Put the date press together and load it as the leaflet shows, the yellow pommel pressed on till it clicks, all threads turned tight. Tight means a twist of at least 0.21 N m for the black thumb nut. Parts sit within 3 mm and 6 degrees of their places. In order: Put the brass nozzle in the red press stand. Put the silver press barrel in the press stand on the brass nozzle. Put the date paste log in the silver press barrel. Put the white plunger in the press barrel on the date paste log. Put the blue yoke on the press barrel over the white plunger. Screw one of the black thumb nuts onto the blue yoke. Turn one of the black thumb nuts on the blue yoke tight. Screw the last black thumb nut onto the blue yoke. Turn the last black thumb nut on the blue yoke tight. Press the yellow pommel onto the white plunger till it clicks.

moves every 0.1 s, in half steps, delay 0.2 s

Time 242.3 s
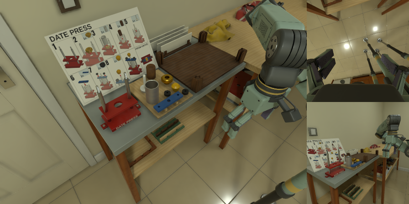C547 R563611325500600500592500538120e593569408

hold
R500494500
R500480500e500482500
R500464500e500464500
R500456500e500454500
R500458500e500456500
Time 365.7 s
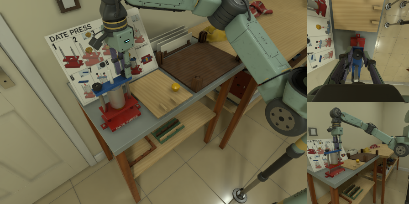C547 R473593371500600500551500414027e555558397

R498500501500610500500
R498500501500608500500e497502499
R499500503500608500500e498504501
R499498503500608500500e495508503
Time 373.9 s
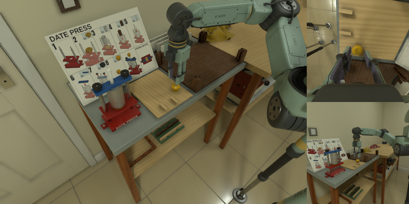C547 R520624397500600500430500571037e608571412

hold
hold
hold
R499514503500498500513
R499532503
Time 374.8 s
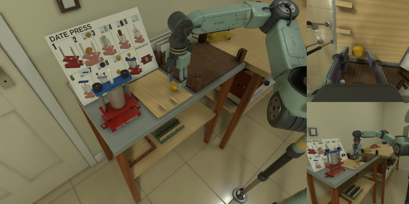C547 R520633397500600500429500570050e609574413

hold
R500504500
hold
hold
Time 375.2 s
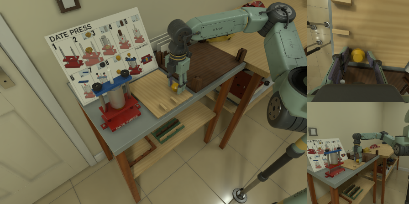C547 R520637397500600500429500570050e609577414

R500500500500500500460
R500500500500500500460
R500500500500500500460
R500500500500500500460
R500500500500500500463
hold
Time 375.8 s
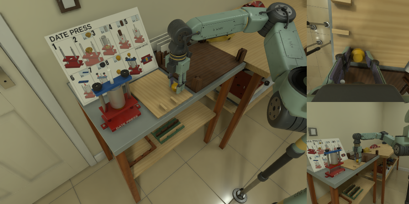C547 R520637397500600500429500570036e609577414

hold
hold
R497490499
R494474497
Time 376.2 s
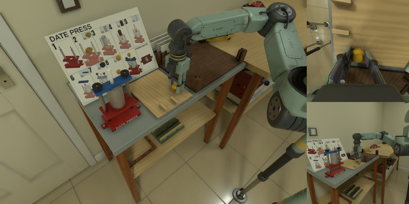C547 R520637397500600500429500570035e609577414

R484450486
R467430472500498500500
R454420461500496500500
R447418456500496500500
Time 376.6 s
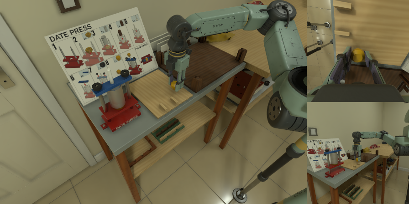C547 R518629395500600500429500570035e605571413

R444420455500496500500
R443418453500496500500e432462482
R446422454500496500500
R444420455500496500500
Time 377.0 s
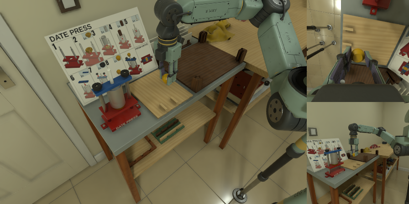C547 R506612386500600500427500568035e591562410

R442420454501496502500
R442422454501496502500
R439428458500496500500
R431428460500494500500e417476456
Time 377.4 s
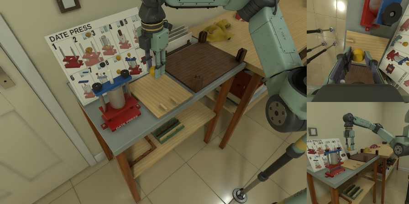C547 R494594376500600500425500566035e576553402

R422436464e412488454
R413444469501496502500e405496449
R412456475501496502500e405502444
R414470478501496502500
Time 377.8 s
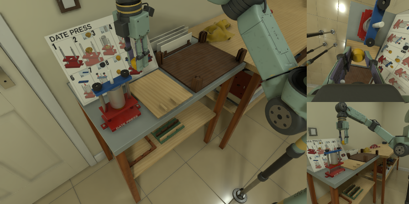C547 R479580367501600500423501563035e557550392

R429490486501496502500
R455508492
R479516500
hold
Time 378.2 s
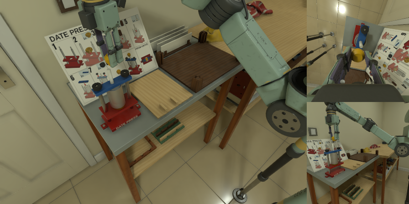C547 R463575363501600500421501561035e543551382

hold
hold
hold
R500502500
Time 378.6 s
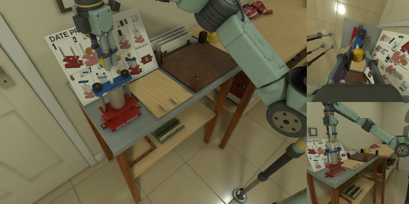C547 R462576363500600500421500561035e543552382

hold
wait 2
R503506501
R504516503
R501548502
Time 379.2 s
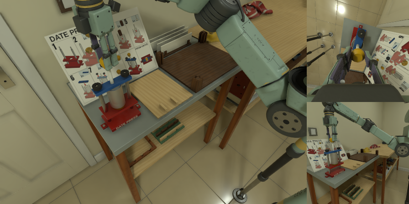C547 R462577363500600500421500561035e543552382

R498568501
R500532500
R498492501
R498490501
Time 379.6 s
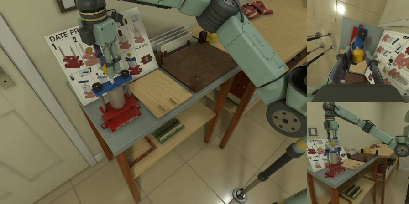C547 R463584363499600500421499561035e544554386

hold
hold
hold
hold
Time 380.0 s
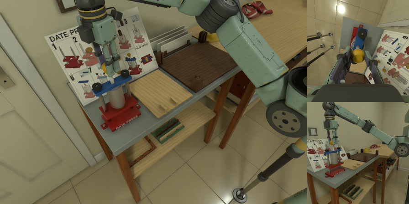C547 R462582363500600500421500561035e544554385

R500494500
R500490500
R500490500
R500492500
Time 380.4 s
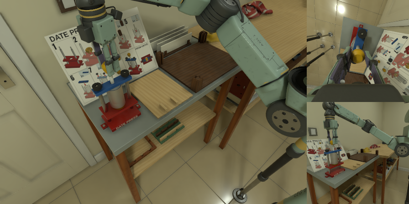C547 R462582363500600500421500561035e544553385

hold
hold
R500498500
R500504500
R500508500
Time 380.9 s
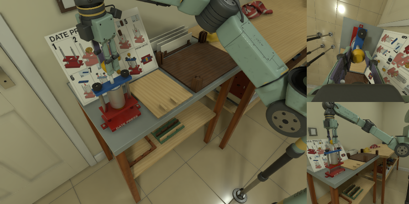C547 R462581363500600500421500561035e544553384

R500510500
hold
R501502502
hold
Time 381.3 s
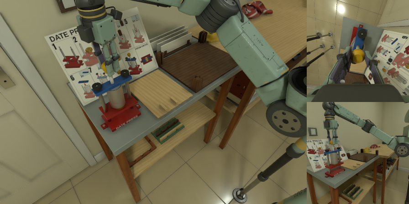C547 R462583363500600500421500561035e544554385

hold
R500500500500500500515
hold
hold
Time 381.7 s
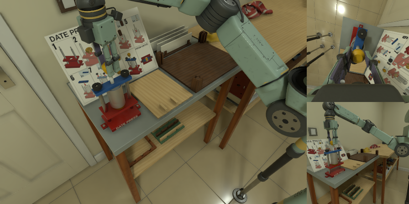C547 R462583363500600500421500561035e544554385

hold
hold
hold
R500498500
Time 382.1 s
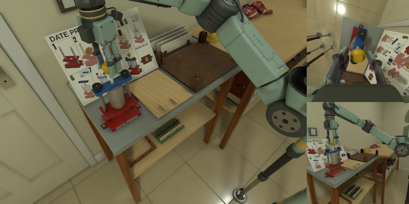C547 R462583363500600500421500561050e544554385

R500486500
R502470499
R517454498
R538452498e520482503
R566468497e546488527
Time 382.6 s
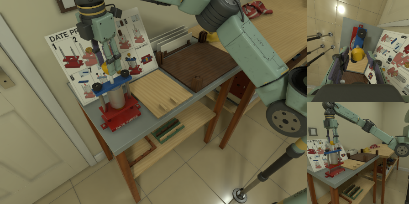C547 R463579363500600500421500561050e544551384

R586492495e567494546
R595502495e578496549
R594504493
R585504493
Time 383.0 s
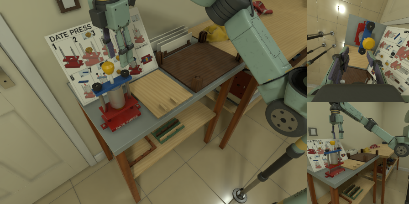C547 R477573362499600500421499561050e557549392

R577504495
R553502497
R533502498
R515502499
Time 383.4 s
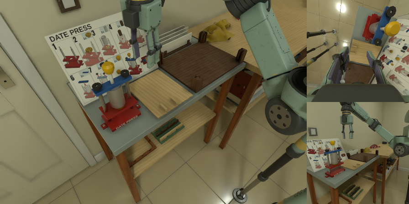C547 R494574361499600500421499561050e571549397

hold
hold
hold
hold
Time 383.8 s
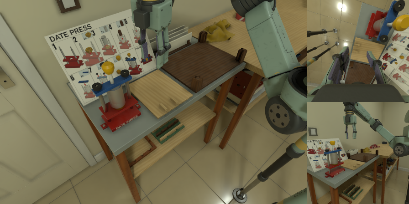C547 R497574361499600500421500561050e572549398

hold
hold
hold
hold
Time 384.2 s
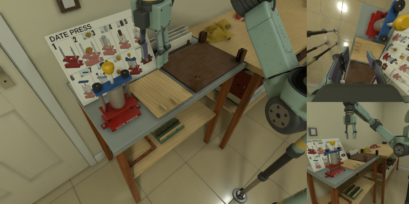C547 R497574361500600500421500561050e572549398

hold
hold
hold
hold
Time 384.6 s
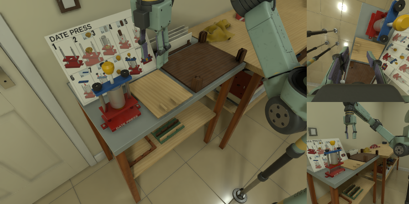C547 R497574361500600500421500561050e572549398

done
